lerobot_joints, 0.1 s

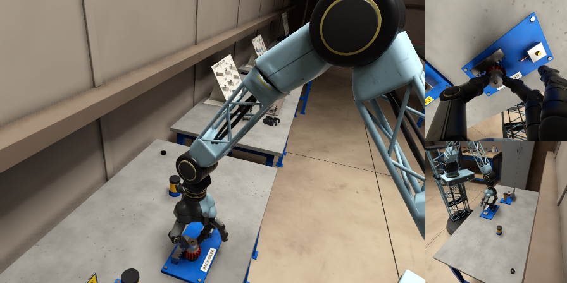R joints -7 34 3 114 -3 32 115, 648 100 80, 0 1 -100, -23 -97 -1, 24, tips 0 -26 176, 30 95 176, 0 22 177, -30 95 176. Torso joints 545. Base. Camera 188 527 773, 60 -63 -49, -70 -71 6
{"j1.pos": -6.8, "j2.pos": 33.8, "j3.pos": 3.4, "j4.pos": 114.2, "j5.pos": -3.0, "j6.pos": 31.7, "j7.pos": 115.2, "grip.pos": 16, "thumb_x.pos": 0.0, "thumb_y.pos": -25.8, "thumb_z.pos": 175.6, "index_x.pos": 30.3, "index_y.pos": 94.7, "index_z.pos": 176.2, "middle_x.pos": 0.0, "middle_y.pos": 21.7, "middle_z.pos": 177.4, "ring_x.pos": -30.3, "ring_y.pos": 94.9, "ring_z.pos": 176.1, "t1.pos": 544.5, "forward.pos": 0.0, "left.pos": 0.0, "turn_left.pos": 0.0}

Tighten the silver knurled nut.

{"j1.pos": -13.1, "j2.pos": 33.9, "j3.pos": -4.3, "j4.pos": 114.2, "j5.pos": 4.5, "j6.pos": 32.0, "j7.pos": 134.9, "grip.pos": 6, "thumb_x.pos": 0.0, "thumb_y.pos": -15.8, "thumb_z.pos": 172.6, "index_x.pos": 30.3, "index_y.pos": 94.8, "index_z.pos": 176.1, "middle_x.pos": 0.0, "middle_y.pos": 10.0, "middle_z.pos": 173.5, "ring_x.pos": -30.3, "ring_y.pos": 94.6, "ring_z.pos": 176.3, "t1.pos": 544.7, "forward.pos": 0.0, "left.pos": 0.0, "turn_left.pos": 0.0}
